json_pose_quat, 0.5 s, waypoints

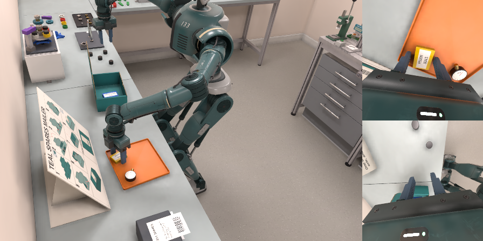R 433 -257 182, 0 0 -100, -97 -23 0, 40. L 517 428 17, -1 0 -100, -42 91 1, 58. Base. Camera 641 1271 915, -32 -70 -64, -93 35 8
{"right": {"position": [0.433, -0.257, 0.182], "rotation": [0.001, -0.783, 0.622, -0.001], "gripper": 0.040}, "left": {"position": [0.517, 0.428, 0.017], "rotation": [0.005, 0.213, -0.977, -0.003], "gripper": 0.058}, "base": [0.000, 0.000, 0.000]}

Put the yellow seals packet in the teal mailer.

{"right": {"rotation": [0.001, -0.787, 0.617, -0.004]}, "left": {"rotation": [0.005, 0.209, -0.978, -0.003], "gripper": 0.032}}
